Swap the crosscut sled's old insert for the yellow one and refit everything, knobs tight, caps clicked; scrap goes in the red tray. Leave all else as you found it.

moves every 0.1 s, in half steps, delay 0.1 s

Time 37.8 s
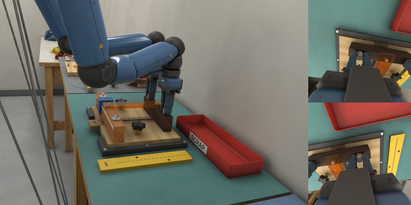C519 R520590480500600500536500407021e467543421 L504590520500600501536501407022e427538501

hold
hold
R500504500
R500510500
R500514500 L499498499
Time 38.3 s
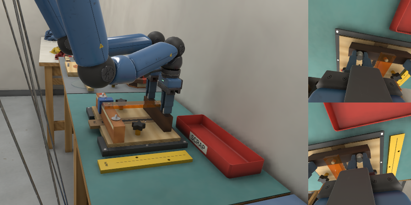C519 R520590480500600500536500407021e467543421 L504590520500600501536501407021e427538501

L499492499
L499486499499498501500
L499478499
L499468499
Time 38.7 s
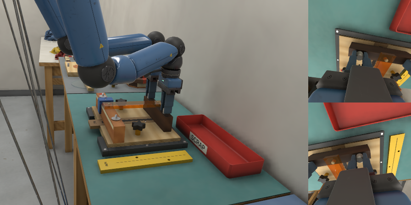C519 R520590480500600500536500407021e467543421 L504590520500600501536501407021e427538501

L500468500
L501482501
hold
hold
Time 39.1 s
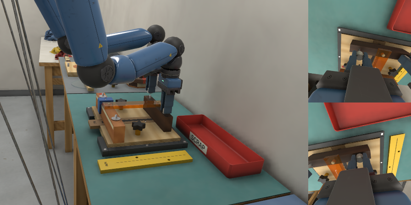C519 R520590480500600500536500407021e467543422 L504584520500600501537500407021e427538501

hold
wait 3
L506502503
hold
hold
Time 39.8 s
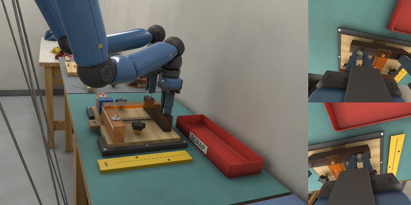C519 R520590480500600500536500407021e467543421 L504584520500600500537500407021e428538501

L501502501
hold
L500502500
L487502493
L472506483
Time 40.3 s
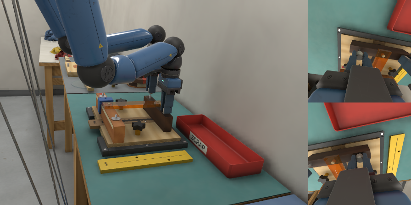C519 R520590480500600500536500407021e467543421 L504584520500600500537500407021e428538501

L456516474
L449532470
L465560479
L487580491
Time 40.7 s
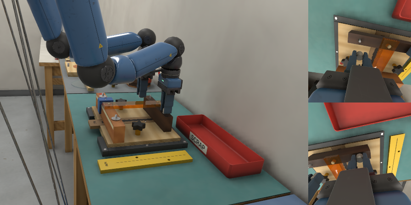C519 R520590480501600500536500407021e467543421 L494590514500600501537501407021e418542498

L499572499
L501554501
L501532501
L501518501
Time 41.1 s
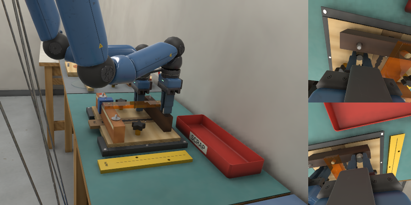C519 R520590480500600500536500407021e467543421 L493604513500600500537501407021e415543497

R501506499 L501514501
R501500499 L501516501
R500492500
R500482500
R500468500
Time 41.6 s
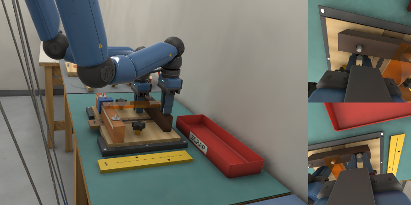C519 R520590480500600500536500407021e467543421 L493605513500600500537500407021e415543497

R500470500
R501482501
hold
R504500501
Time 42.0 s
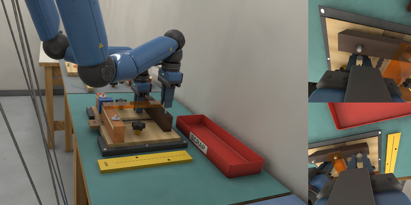C519 R519584480500600500536500407021e467542422 L493605513500600500537500407021e415543497

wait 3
R503502503
R504504504
hold
R506502503
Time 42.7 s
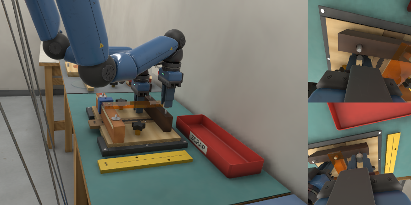C519 R519584480500600500536500407021e468542422 L493605513500600500537500407021e415543497

hold
hold
L501502501
hold
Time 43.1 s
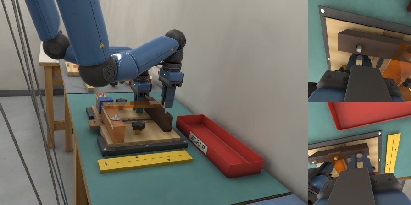C519 R520584480500600500536500407021e468542422 L493605513500600500537500407021e415543497

hold
hold
L500502500
L500500500
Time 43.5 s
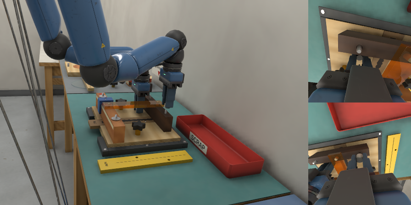C519 R520585480500600500536500407021e468542422 L493605513500600500537500407021e415543497

hold
hold
hold
L500500500500500500539
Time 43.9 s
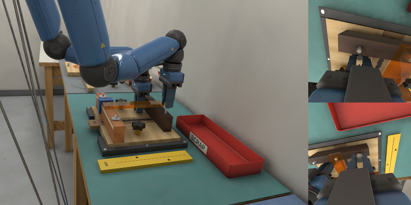C519 R520585480500600500536500407021e468542422 L493605513500600500537500407021e415543497

hold
hold
hold
hold
hold
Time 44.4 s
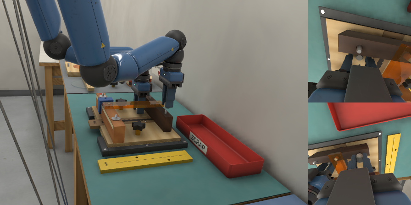C519 R520585480500600500536500407021e468542422 L493605513500600500537500407046e415543497

hold
hold
R499500499 L499498499
R491500489 L499492499
R482502472 L497484500
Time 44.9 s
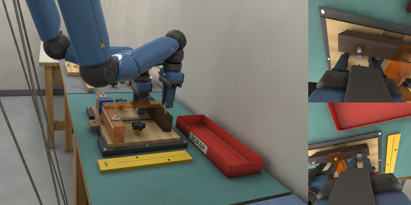C519 R520585480500600500536500407021e468542422 L493605513500600500537500407060e415543497

R470510453 L497456500
R459522435 L499424499
R465546443 L497414492
R482574467 L492424482
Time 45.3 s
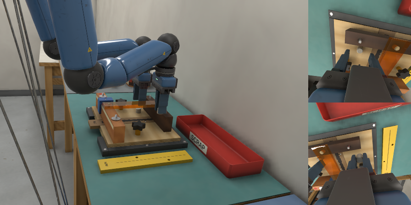C519 R514587471500600500536500407021e460545414 L493596513500600500537500407060e415543497

R494578489 L483452463
R499564499 L473482437
R500542500 L464500421
R500522500 L459504414
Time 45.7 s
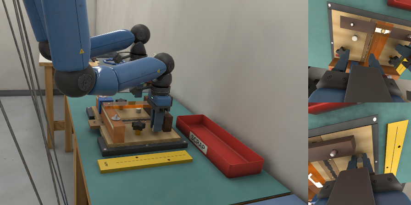C519 R511604467500600500536500407021e456546409 L488584503500600501537501407060e412544495

L464506427
R499502499 L475512450
L489522474
L497532492
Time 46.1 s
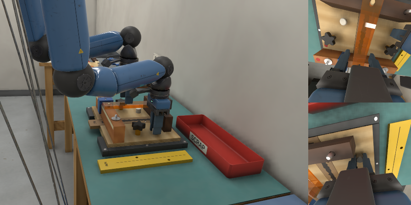C519 R511605466500600500536500407021e456546409 L481586489500600501537501407060e404545491

L500528500
L501516501
hold
hold
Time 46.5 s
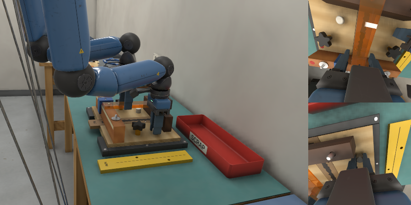C519 R511605466500600500536500407021e456546409 L481591488500600500537501407060e403546491

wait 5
R500500500
hold
hold
hold
R500500500500500500533 L500498500500500500470
hold
hold
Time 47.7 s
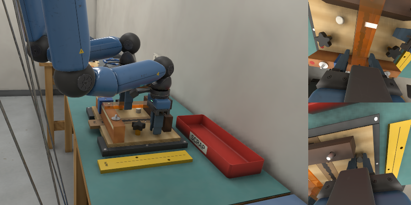C519 R511605466500600500536500407021e456546409 L481591488500600500537500407060e403546491

hold
hold
hold
hold
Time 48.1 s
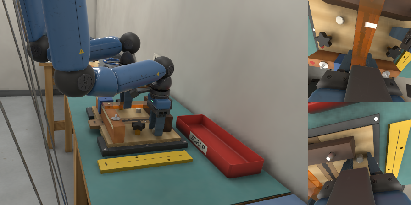C519 R511605466500600500536500407052e456546409 L481591488500600500537500407044e403546491

hold
R500496500 L499498499
R500480500 L499484499
R499460501 L499468501
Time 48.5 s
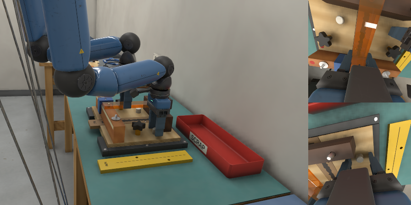C519 R511605466500600500536500407054e456546409 L481591488500600500537500407043e403546491

R499432510 L495462512
R500412521500494500500 L485464525
R500426535500466500500 L470478551
R501452547500434500500 L458494575
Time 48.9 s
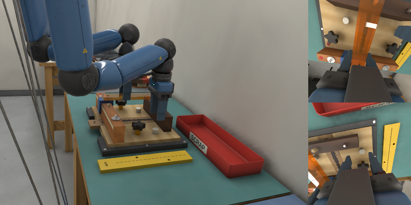C519 R511589470500600500541500409054e458546411 L479583492500600500536500407043e403546492

R501472555500414500500 L451502586
R501484561499406501500 L449502589
R500494565500402500500 L449502589
R501502566500402500500 L450502587
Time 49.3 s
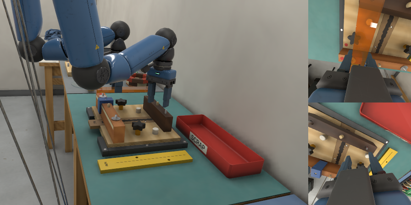C519 R512584482500600500589500453054e463544420 L468584511500600500537500407043e395546493

R501510561500402500500 L450504587
R501520555500406500500 L450506590
R501544550501428499500 L451516588
R502562542501456499500 L453532581
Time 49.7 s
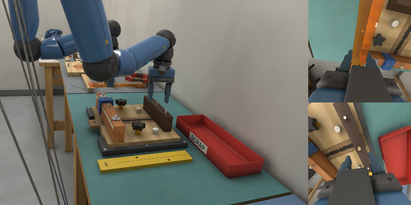C519 R512587496500600499597500523054e468540429 L458585531500600500537500407043e391546492

R501564525500480500500 L461554570
R499554510 L468572555
R500534500 L479586535
R500514497 L489590517501502499500
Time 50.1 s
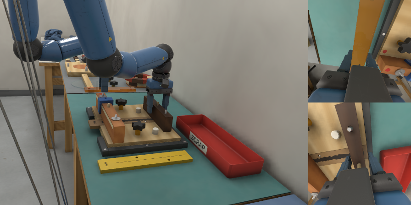C519 R512600501500600499593500537054e469539433 L450598545499600500537500407043e390546492

R500504497 L497576506
L500554500
L500532500
L500516500
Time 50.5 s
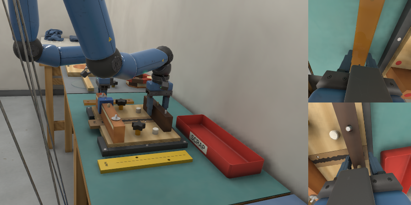C519 R512601500500600499593500536054e469539433 L449613547500600500536500407043e390546492

hold
hold
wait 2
R499498499
R497498497 L500500500
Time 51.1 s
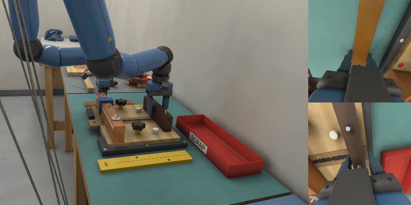C519 R512601500500600499593500536054e469539433 L449614547500600500536500407043e390546493

R499498499
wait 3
R500500500500500500467 L500500500500500500517
hold
hold
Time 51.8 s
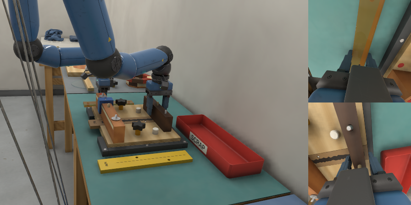C519 R512601500500600499593500536054e469539433 L449614547500600500536500407043e391546493

hold
hold
hold
hold
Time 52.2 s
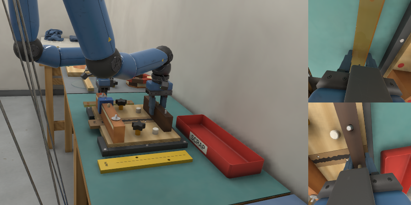C519 R512601500500600500593500536034e469539433 L449614547500600500536500407043e391546493

hold
hold
hold
R500490500 L500490500
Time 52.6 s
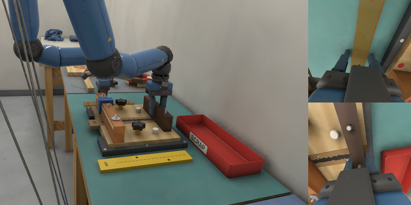C519 R512601500500600500593500536034e469539433 L449614547500600500536500407060e391546493

R500472500 L500472500
R500444500 L501446496
R499416499 L502418491
R498408496 L503404479500504500500
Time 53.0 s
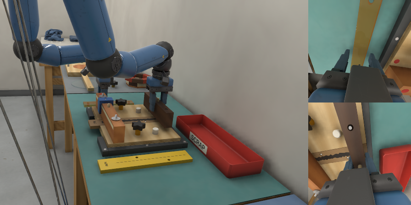C519 R512597500500600499593500536034e469539433 L449610547500600500536500407060e390547492

R500418492500502500500 L510406460500514500500
R503444473500512500500 L517424437500538500500
R508476444500528500500 L525448417500568500500
R512498419500540500500 L527470403499582501500
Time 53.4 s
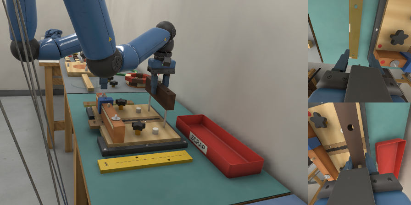C519 R512578497501600500595499532034e469539432 L451589538500600501522501403060e388546491

R513504403500548500500 L528486395499580501500
R513504398500552500500 L529496394500576500500
R514504396500552500500 L529500394499576499500
R513506398500550500500 L528500395497576500500
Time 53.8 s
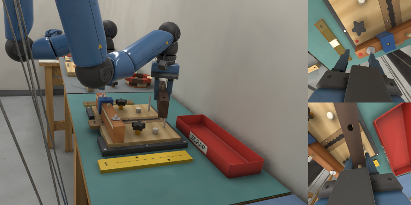C519 R515579477500600500600500498034e465544419 L457584516500600501464501407060e384546490

R513506398499550501500 L529500397499574501500
R513506398499550501500 L530508400499574501500
R515506397499552499500 L527518405497574500500
R514504396499552499500 L521540427499556499500
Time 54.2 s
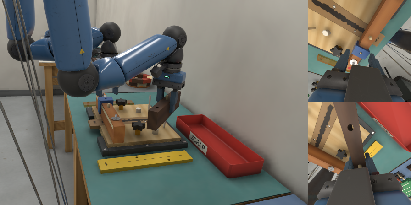C519 R517580457500600501593500464034e457546408 L463584496499600501424500435060e386546492

R514504396499550499500 L512572457499528499500
R513508398499552499500 L505582480
R513514400499554501500 L500568494
R513528406499554501500 L499546499
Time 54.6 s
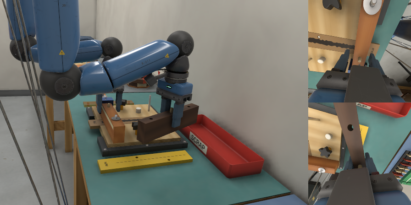C519 R520582431500600500568500427034e449546402 L467598483500600501407500464060e388546492

R515550413499550499500 L500524500
R511570432499536499500
R508586453499516499500
R505584474 L500500500
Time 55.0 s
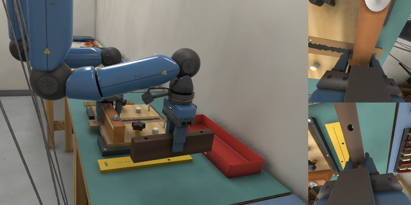C519 R523593413500600500538500407034e445546401 L467604482500600500407500464060e387546492

R501566490
R501544499500500500500
R500524500
R500510500
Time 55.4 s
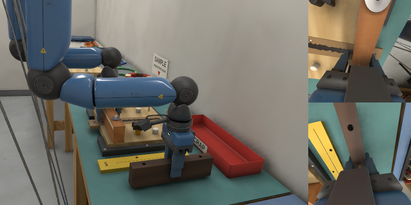C519 R523608409500600500536500407034e444546402 L467604482500600500407500464060e387546492

hold
hold
hold
R499498501500500500536 L500500500500500500467
hold
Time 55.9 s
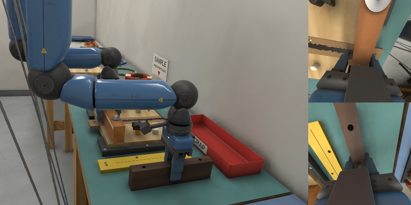C519 R523609409500600500536500407034e444546402 L467604482500600500407500464060e387546492

hold
R500498500
hold
hold
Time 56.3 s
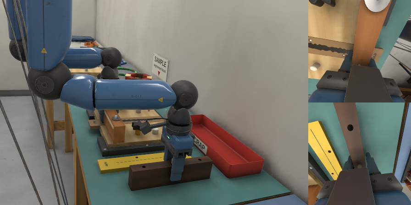C519 R523609409500600500536500407047e444546402 L467605482500600500407500464040e387546492

hold
hold
R500500500 L497492500
L497482500
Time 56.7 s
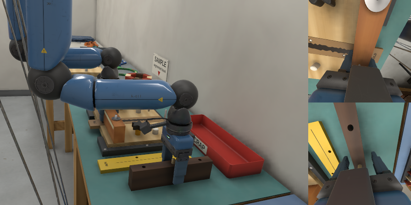C519 R523609409500600500536500407070e444546402 L467605482500600500407500464040e387546492

L500466500
L501450499
L501438499
L500438500
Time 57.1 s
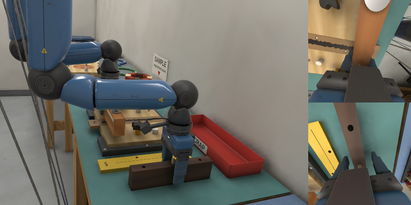C519 R523609409500600500536500407070e444546402 L467596482500600500407500464040e387546492

L500444500
L500448500
R500490500 L499458504
R500472500 L495474514
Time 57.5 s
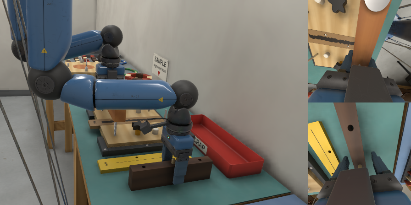C519 R523609409500600500536500407070e444546402 L466586482500600500407500464040e389546492

R493448505 L488488527
R484422515 L479496541
R469418528 L477498549
R451430547 L475498551
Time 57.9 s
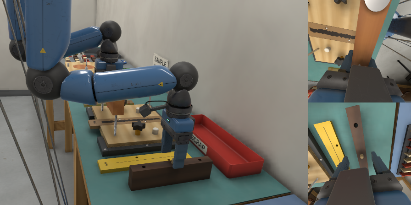C519 R522598411500600500536500407070e443546401 L464583488500600500407500464040e387546492

R436452561 L477496549
R428474570 L477496549
R422490573 L478496550
R421498574 L478496550
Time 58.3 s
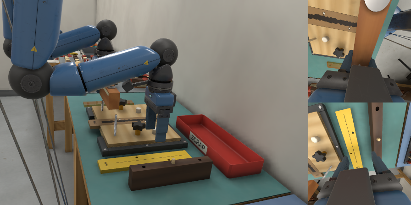C519 R509587423500600500536499407070e436545397 L459583500500600500407500464040e383546491

R421500574 L477498549
R424498574 L477498549
R424498574 L478498550
R423498576 L478496550
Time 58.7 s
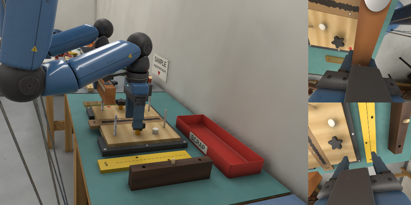C519 R490586442500600499536499407070e434544388 L453583512500600500407500464040e380546489

R423498576 L478496550
R423498576 L478498550
R423502576 L478498550
R423504576 L478496550
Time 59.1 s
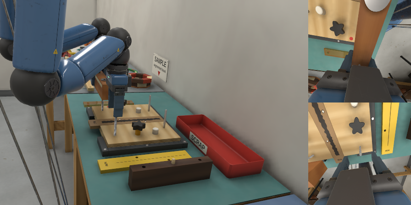C519 R476585456501600499536499407070e442545386 L449583522500600500407500464040e381546487

R425518573 L477496549
R429540568 L477496549
R442562555 L478496550
R462582536 L478496550
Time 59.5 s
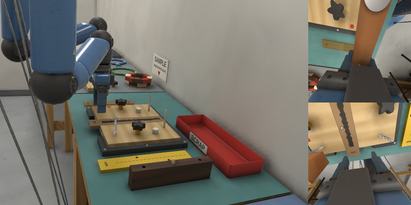C519 R458592474501600499536499407070e448546395 L444583535500600500407500464040e383546487

R480584519 L481496542
R490568507 L486496530
R496544502 L491496519
R499522499
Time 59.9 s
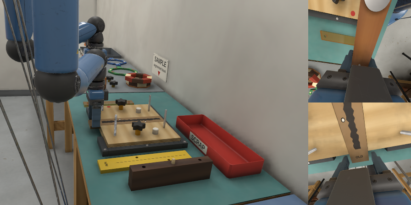C519 R454608477500600499536499407070e449546398 L440583544500600500407500464040e386546488

R500508500
hold
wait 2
R500500497500498500472
hold
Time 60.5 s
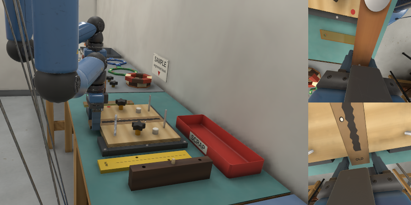C519 R454610478500600500536500407070e449546398 L440583544500600500407500464040e387546489

hold
hold
hold
hold
